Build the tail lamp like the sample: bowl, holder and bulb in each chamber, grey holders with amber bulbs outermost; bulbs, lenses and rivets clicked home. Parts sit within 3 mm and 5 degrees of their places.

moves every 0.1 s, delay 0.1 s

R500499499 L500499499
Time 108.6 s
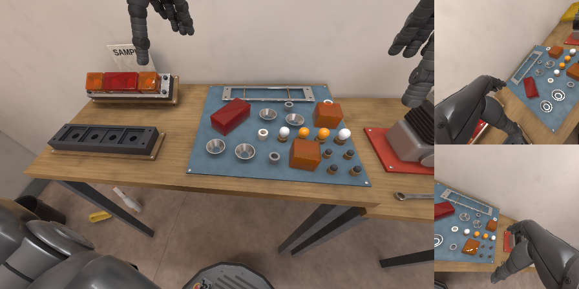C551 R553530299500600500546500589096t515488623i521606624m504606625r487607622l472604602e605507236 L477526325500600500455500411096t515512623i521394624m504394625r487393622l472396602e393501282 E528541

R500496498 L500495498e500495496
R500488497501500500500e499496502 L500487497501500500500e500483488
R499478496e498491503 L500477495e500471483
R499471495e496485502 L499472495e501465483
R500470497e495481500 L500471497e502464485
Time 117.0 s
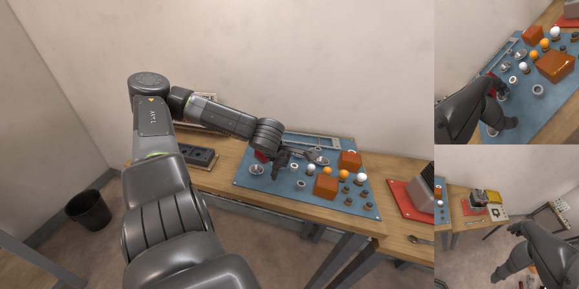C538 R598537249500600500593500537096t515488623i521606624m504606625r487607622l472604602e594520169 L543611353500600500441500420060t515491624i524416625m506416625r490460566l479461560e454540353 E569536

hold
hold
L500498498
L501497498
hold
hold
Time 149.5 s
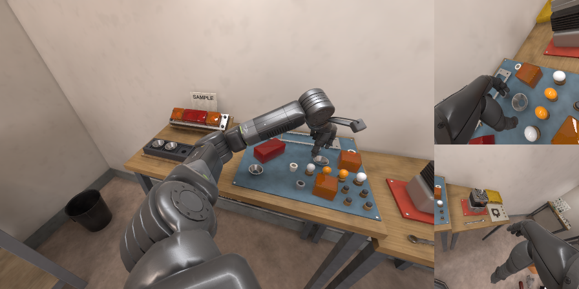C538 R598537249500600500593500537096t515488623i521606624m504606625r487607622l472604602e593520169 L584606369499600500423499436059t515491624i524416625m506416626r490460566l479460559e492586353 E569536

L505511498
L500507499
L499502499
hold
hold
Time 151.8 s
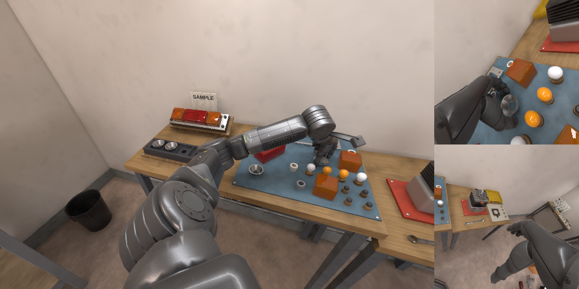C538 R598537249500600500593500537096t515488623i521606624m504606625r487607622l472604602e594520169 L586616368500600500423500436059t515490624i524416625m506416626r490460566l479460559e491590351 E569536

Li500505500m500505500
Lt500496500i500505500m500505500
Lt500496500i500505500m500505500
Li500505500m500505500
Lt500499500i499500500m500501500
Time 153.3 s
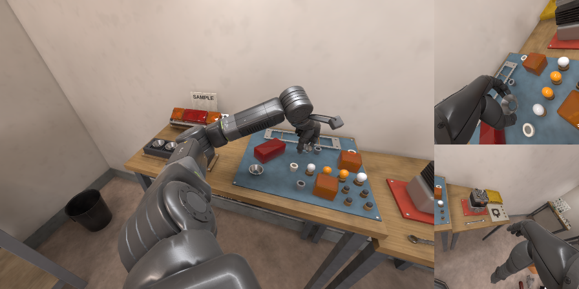C538 R598537249500600500593500537096t515488623i521606624m504606625r487607622l472604602e594520169 L564601372501600501425501434044t515484624i524424626m506424626r490459562l478460556e466574356 E569536

L456494505
L463494503500499501500e462408485
L460495505499498501500e470420477
L452494508499496500500e468434469
L444495510500496500500
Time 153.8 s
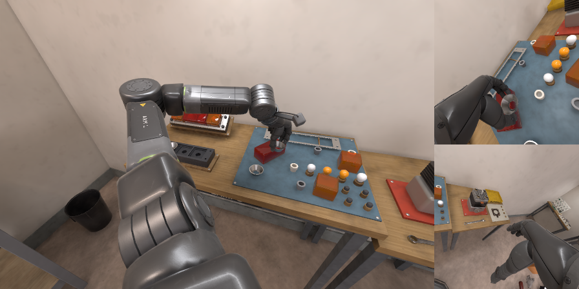C538 R599537249500600500593500537096t515488623i521606624m504606625r487607622l472604602e594520169 L542600375500600500428500431045t515484624i524424626m506424626r490458561l478460555e445533348 E569536

L441495510500496500500
L440496509500496500500
L442497508500496500500
L442498509500497500500
L442498509500497501500
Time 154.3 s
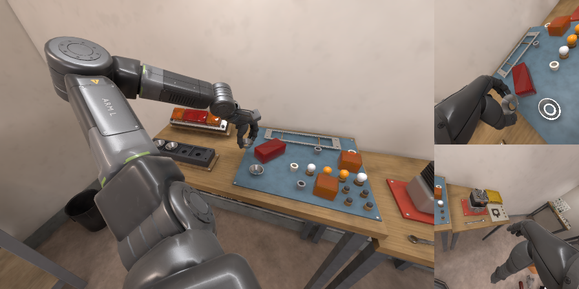C538 R598537249500600500593500537096t515488623i521606624m504606625r487607622l472604602e594520169 L510598380501600500433501426045t515484624i524424626m506424626r490458561l478460555e431516329 E569536

L442499509500496501500
L443499509500496501500
L443500509500496500500
L442500509500497500500
L442501509500497501500
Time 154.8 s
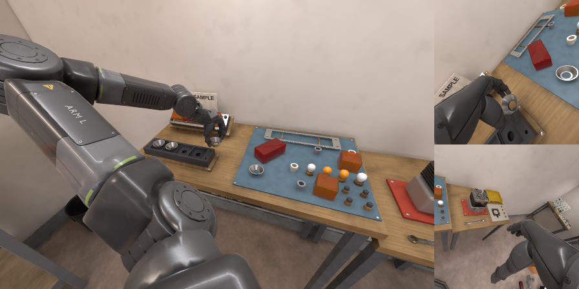C538 R598537249500600500593500537096t515488623i521606624m504606625r487607622l472604602e594520169 L484598384501600500438501422045t515484624i524424626m506424626r490458561l478460555e417519313 E569536

L444503509500497501500
L449505508500497501500
L458508506500498501500
L471510504
L487511502
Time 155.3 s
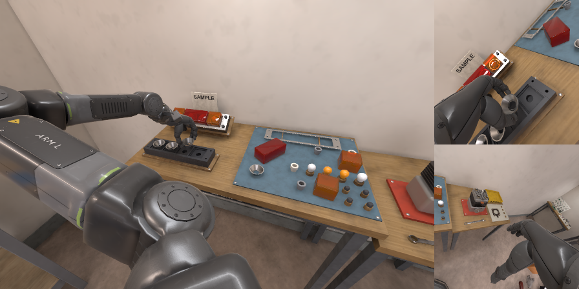C538 R598537249500600500593500537096t515488623i521606624m504606625r487607622l472604602e595520169 L459601388501600500441500419045t515484624i524424626m506424626r490458561l478460555e408530305 E569536

L497509500
L502505500
hold
hold
hold
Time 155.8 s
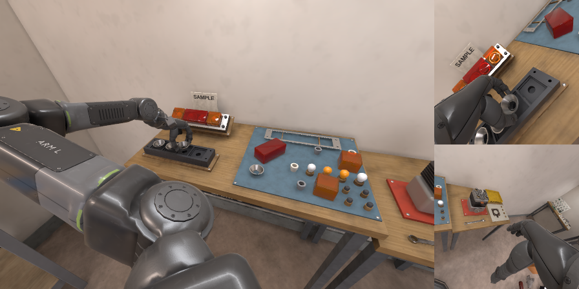C538 R599537249500600500593500537096t515488623i521606624m504606625r487607622l472604602e595520169 L457604389500600500441500419045t515484624i524424626m506424626r490458561l478460555e407531305 E569536

hold
hold
L502499500
L503499500
hold
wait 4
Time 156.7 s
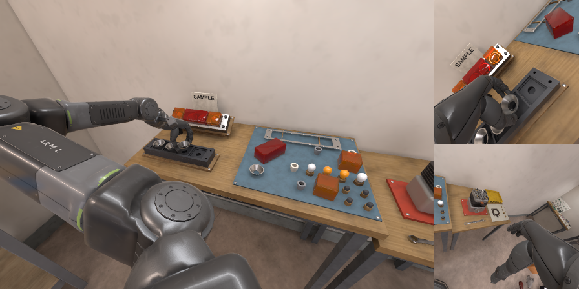C538 R598537249500600500593500537096t515488623i521606624m504606625r487607622l472604602e595520169 L457605389500600500441500419045t515484624i524424626m506424626r490458561l478460555e408531305 E569536

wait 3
L500500499
L500502498499500499500
L500505498
L500507499
L501506499
L501504499t500497500m500502500
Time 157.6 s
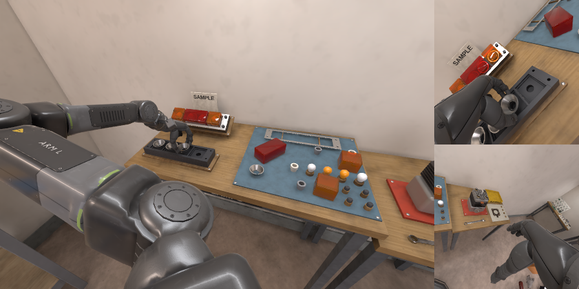C538 R598537249500600500593500537096t515488623i521606624m504606625r487607622l472604602e595520169 L456607389501600499441500419045t515484624i524424626m506424626r490458561l478460555e407532306 E569536

L502501499t500499500i500501500m500501500
Lt500501500i500499500m500499500
Lt500501500i500498500m500498500
Lt500502500i500497500m500497500
Lt500502500i500497500m500497500
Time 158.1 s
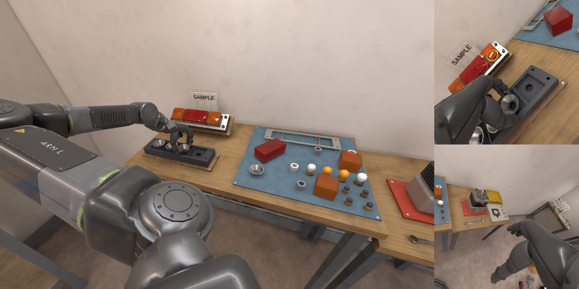C538 R599537249500600500593500537096t515488623i521606624m504606625r487607622l472604602e595520169 L457608388501600499441500419049t515486625i524422626m506423626r490458561l478460555e407533306 E569536

Lt500505500i500494500m500492500r500500501l500500501
Lt500503500m500492500r500500502l500500502
Lm500493500
Lm500496499r500500502l501500502
Lr500500502
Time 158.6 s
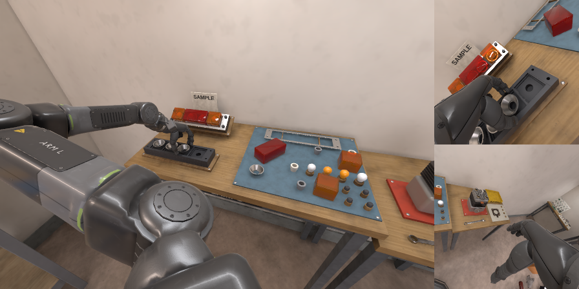C538 R599537249500600500593500537096t515488623i521606624m504606625r487607622l472604602e595520169 L457608388501600499441500419059t515490625i524417626m506414626r490458563l478460557e407533306 E569536

L501499500m500501500l501500502
Lm500503500
Lr500501501
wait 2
L505490498r500501501
L511482496500499500500t500501500i500499500m500499500
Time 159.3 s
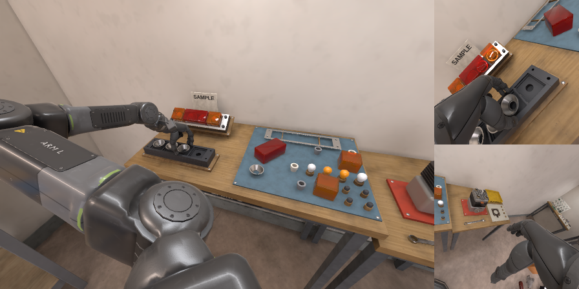C538 R598537249500600500593500537096t515488623i521606624m504606625r487607622l472604602e595520169 L457608389501600499441500419058t515490625i524417626m506416625r490459565l479461559e407532306 E569536

L527481489500497500500
L541487483500494501500
L546493481500492501500
L543497483500492500500
L541500483499491499500e532468516
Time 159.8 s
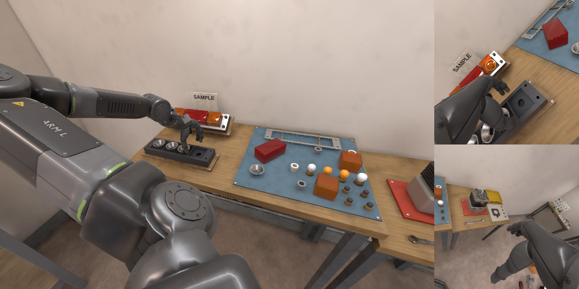C538 R599537249500600500593500537096t515488623i521606624m504606625r487607622l472604602e595520169 L472601383500600499448500414060t515490625i524416626m506415625r490460566l479461559e420511310 E569536

L544501481499490499500e514495516
L547500481500489500500e501515520
L550500481501488500500
L551500480501487500500
L553502479501487500500
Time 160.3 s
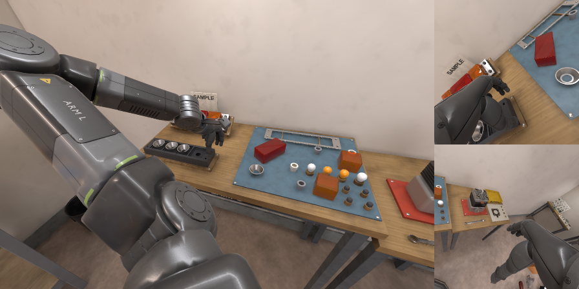C538 R598537249500600500593500537096t515488623i521606624m504606625r487607622l472604602e594520169 L494602374500600499464499407060t515490625i524416626m506415625r490460566l479461559e425516322 E569536

L553503479501487500500
L553506479500488500500
L551508479500488500500
L542510483500489500500
L531511487500492500500
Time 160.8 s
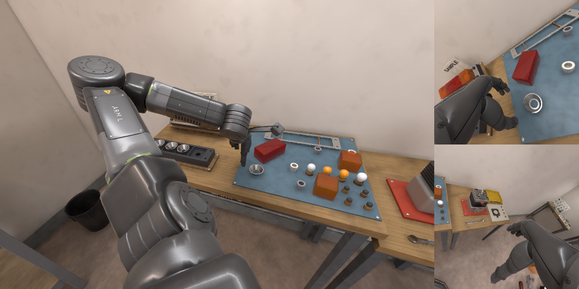C538 R598537249500600500593500537096t515488623i521606624m504606625r487607622l472604602e594520169 L520605364500600500484500401060t515490625i524416626m506415625r490460566l479461559e442536347 E569536

L517512492500495500500
L507510496
L501506498
hold
hold
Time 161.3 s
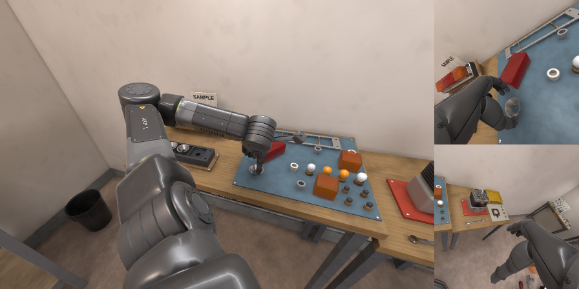C538 R598537249500600500593500537096t515488623i521606624m504606625r487607622l472604602e594520169 L526610361501600500490500400060t515490625i524416626m506415625r490460566l479461559e448545352 E569536

hold
hold
hold
L499499499
hold
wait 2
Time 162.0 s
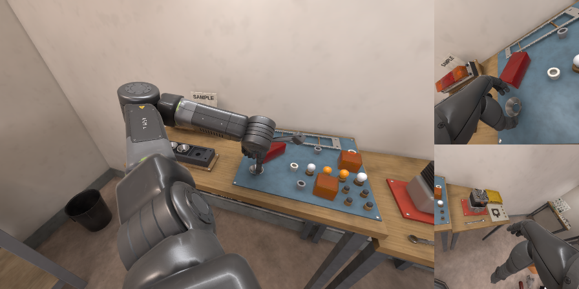C538 R598537249500600500593500537096t515488623i521606624m504606625r487607622l472604602e594520169 L526610361501600500490500400060t515490625i524416626m506415625r490460566l479461559e447545352 E569536

L499505499
L499511499
L499513499
L500510499
L500506499
hold
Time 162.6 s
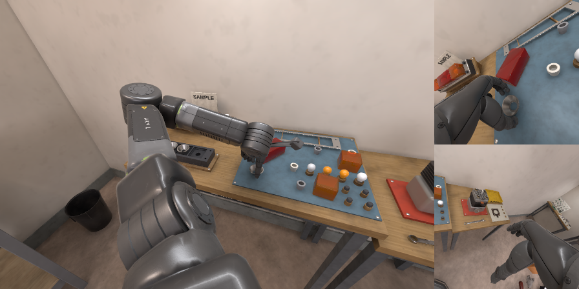C538 R598537249500600500593500537096t515488623i521606624m504606625r487607622l472604602e594520169 L526615361500600500490500400060t515490625i524416626m506415625r490460566l479461559e448546352 E569536

hold
hold
Lt500496500i500504500m500505501
hold
Lt500495500i500505500m500505500
Lt500496500i500505500m500506500
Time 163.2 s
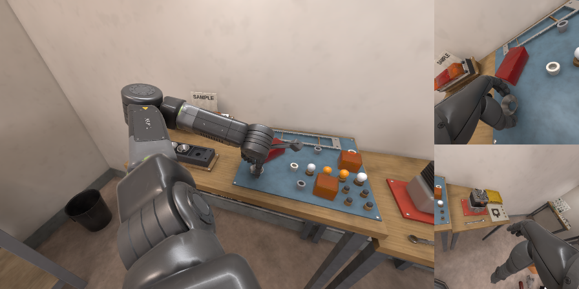C538 R598537249500600500593500537096t515488623i521606624m504606625r487607622l472604602e594520169 L526615361500600500490500400052t515487625i524420626m506420626r490460566l479461559e448546352 E569536

Lt500496500i500506500m500506500
Lt500496500i500506500m500505500
Lt500501500i499506500m500501500
Lt500496499i499502499m500502499r500500499
L497496500t500495499r500500497l500500498
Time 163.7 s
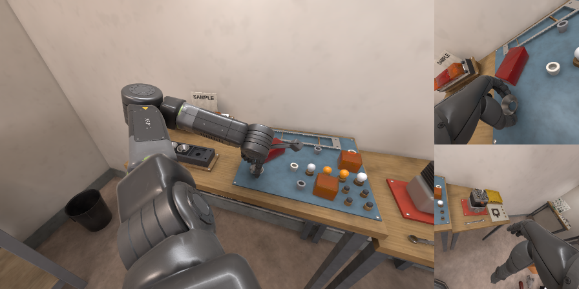C538 R598537249500600500593500537096t515488623i521606624m504606625r487607622l472604602e594520169 L526615361501600500490500400046t515486625i524426626m506425626r490460566l479461559e448546352 E569536

L490490503t501493499i500501499m500503499
L479483507r500500497l500500497
L467480512500501500500t500495500i500503500r500499498
L458480516500505500500
L454482518500511500500
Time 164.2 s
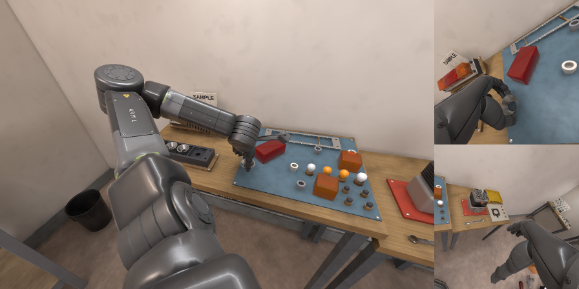C538 R598537249500600500593500537096t515488623i521606624m504606625r487607622l472604602e594520169 L514609366500600500488500401045t515485624i524425625m506425625r490460562l478460556e438527342 E569536

L453483518500515500500r500499498l501499499e464456446
L454485518500517500500
L454487518500518500500
L454488519500518500500
L460490516500516500500
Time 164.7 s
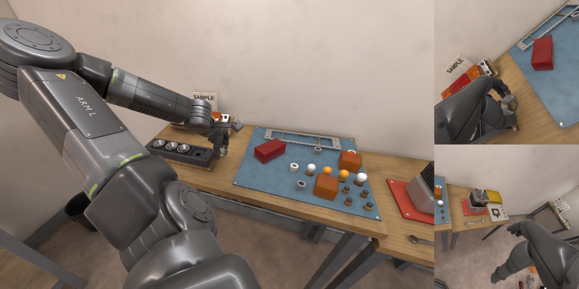C538 R598537249500600500593500537096t515488623i521606624m504606625r487607622l472604602e595520169 L490602375500600499461499408045t515485625i524425625m506425625r490459561l479459555e427509317 E569536

L470493512500513500500e522467484
L478494510501509500500e514482493
L481495510502507500500e484510492
L481496509501507500500e462531490
L480502507500507500500e460539492
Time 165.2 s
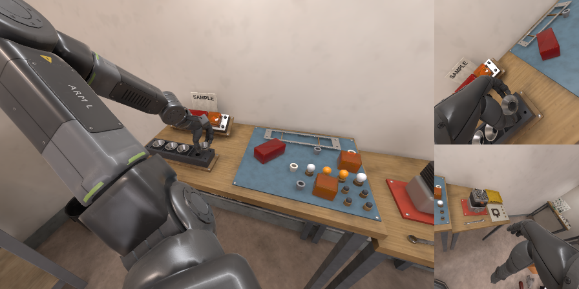C538 R598537249500600500593500537096t515488623i521606624m504606625r487607622l472604602e594520169 L476600381501600500445501416045t515485625i524425625m506425625r490459561l479459555e425506311 E569536

L480507506500506500500e471534495
L487511504500504501500e484522500
L496510501e495510504
L501506500e501502504
Le501500502
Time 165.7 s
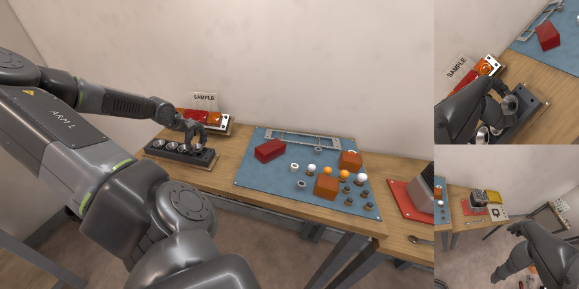C538 R599537249500600500593500537096t515488623i521606624m504606625r487607622l472604602e595520169 L472604383500600500442500419045t515485625i524425625m506425625r490459561l479459555e418515310 E569536

hold
hold
hold
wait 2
L502499500
hold
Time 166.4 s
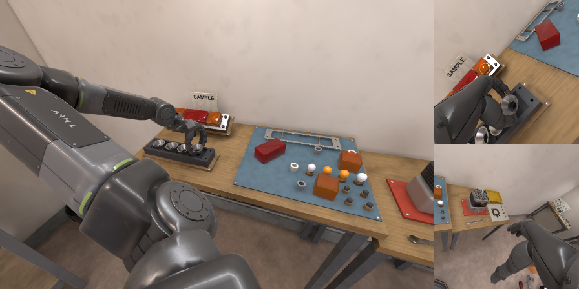C538 R598537249500600500593500537096t515488623i521606624m504606625r487607622l472604602e594520169 L472604383500600500442500419045t515485625i524425625m506425625r490459561l479459555e418515310 E569536

hold
hold
L502499499
hold
hold
hold
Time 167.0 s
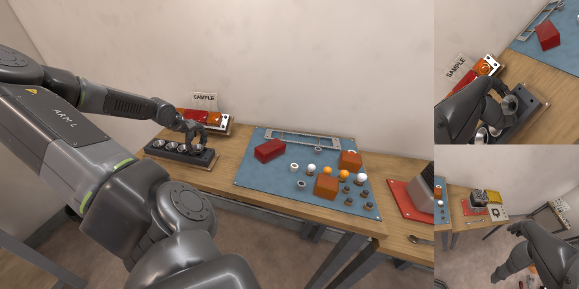C538 R598537249500600500593500537096t515488623i521606624m504606625r487607622l472604602e594520169 L472604383500600500442500419045t515485625i524425625m506425625r490459561l479459555e418515311 E569536

hold
L500501499499500500500
L500503499498500500500
L500505499
L501506500
L501506500
L501504499t500496500i500502500m500502500
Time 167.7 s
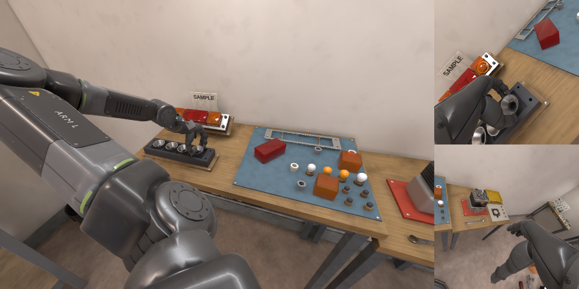C538 R598537249500600500593500537096t515488623i521606624m504606625r487607622l472604602e594520169 L472607383500600499441499419045t515485625i524425625m506425625r490459561l479459555e418516312 E569536

L501502499t500499500i500501500m500501500
Lt500501500i500499500m500499500
Lt500501500i500498500m500498500
Lt500502500i500497500m500497500
Lt500502500i500497500m500496500
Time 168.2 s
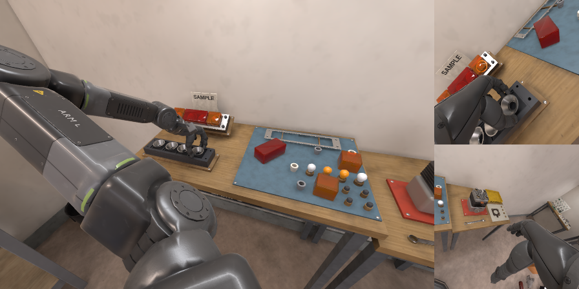C538 R598537249500600500593500537096t515488623i521606624m504606625r487607622l472604602e594520169 L472608383500600499442499419047t515487625i524424626m506425625r490459561l479459555e418516313 E569536

Lt500505500i500492500m500491500r500500501l500500501
Lt500503500m500491500r500500502l500500502
Lt500501500m500492500r500502503
Li500499500m500495500r500501503
L501498499r500501503l500500502
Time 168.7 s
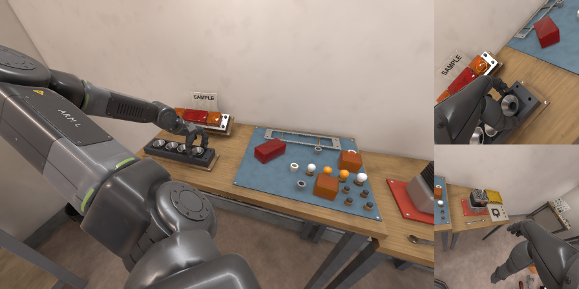C538 R598537249500600500593500537096t515488623i521606624m504606625r487607622l472604602e594520169 L472608383500600499442499419060t515490625i524416625m506415625r490460563l479459557e418516313 E569536

L501493499501500500500
L501487499m500501501l500501501e500495494
L501482499501500500500m500503500l500501501e498496491
L501481499
L501487499m500502500
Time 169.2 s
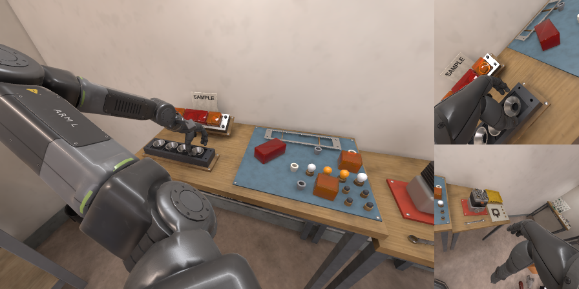C538 R598537249500600500593500537096t515488623i521606624m504606625r487607622l472604602e594520169 L472603383500600500442500419059t515490625i524416626m506415625r490460566l478460559e417515309 E569536

hold
hold
hold
hold
Lt500501500i499499500m500501500
Lt500505501i498494501m499512496
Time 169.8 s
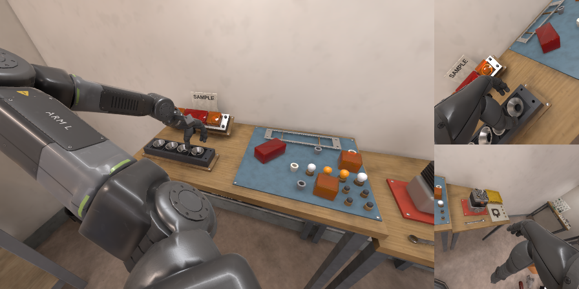C538 R598537249500600500593500537096t515488623i521606624m504606625r487607622l472604602e594520169 L471601383500600500442500419059t515490625i524416626m506417625r490460566l478461559e417515309 E569536

Lt500513500i495486500m499530480
Lt500518499i493482499m500536462
Lt500517498i493485498m501526459
Li496492498
hold
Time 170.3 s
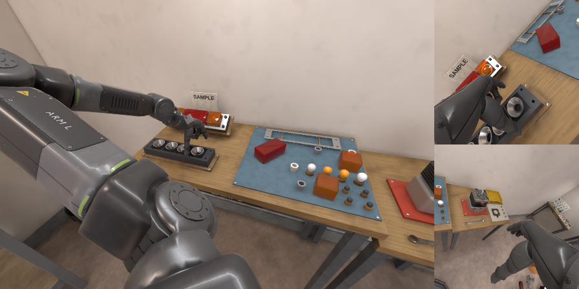C538 R598537249500600500593500537096t515488623i521606624m504606625r487607622l472604602e594520169 L471601383500600500442500419071t515511623i515395624m506456580r490460566l478461559e417515309 E569536

Lm500501494
Lm500500495
L507496498
L516493496
L529492493t501490501i500505501
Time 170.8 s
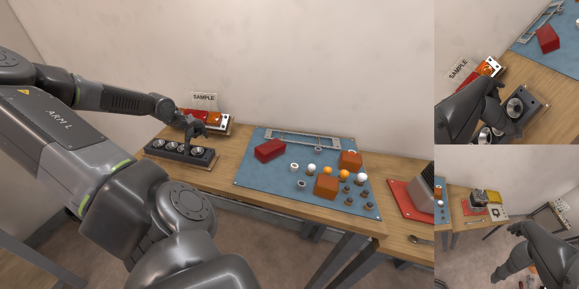C538 R598537249500600500593500537096t515488623i521606624m504606625r487607622l472604602e595520169 L475599382500600500442500419071t515512623i515395624m506456574r490460566l478461559e419513309 E569536

L543493490t501485501i500511501
L554497487t500485498i499512501e548465522
L559501485t500488493i500512495e534485525
L558502485t500488486i500513487e513508527
L556501486t501490485i501513483
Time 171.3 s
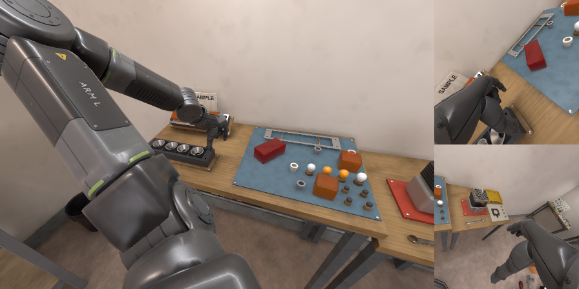C538 R598537249500600500593500537096t515488623i521606624m504606625r487607622l472604602e594520169 L501599376499600500441499419036t516488614i515417617m506456574r490460566l478461559e433504320 E569536

L555502487t501490489i501511488
L556503486t500495495i501509495
L556504486t500497498i501503499
L556504486t500497499i500501499
L554505486i500502499m500500499r500499499l501500499
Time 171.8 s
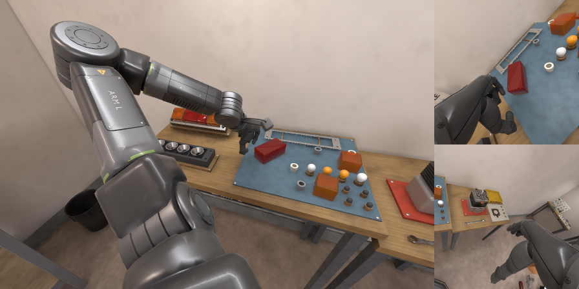C538 R598537249500600500593500537096t515488623i521606624m504606625r487607622l472604602e594520169 L526601370500600500441500419025t516481606i517426608m506456574r490460566l478461559e442517339 E569536

L554506486t500499500m500500501r500500501l501500500e534540538
L549506487i500501500m500500501r500500501e534543533
L540506490t500499500i500502500m500500498r500500499l500500499e528543526
L530504493t500498500i500501500m500500499r500499500l500500501e523530517
L526503494i500503500m500500499r500500499l500501500e528500508
